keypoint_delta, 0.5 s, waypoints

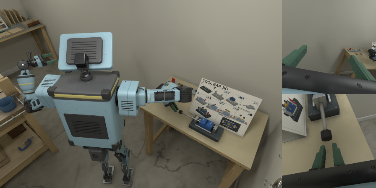R 237 1073 939, 55 71 -44, -62 0 -78, 18. L -731 701 1196, 80 9 59, 59 1 -81, 110. Base. Camera 1125, -3 69 73, 100 5 0

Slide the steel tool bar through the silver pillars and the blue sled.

R507500495494500491507500508 L500500500 B500500500
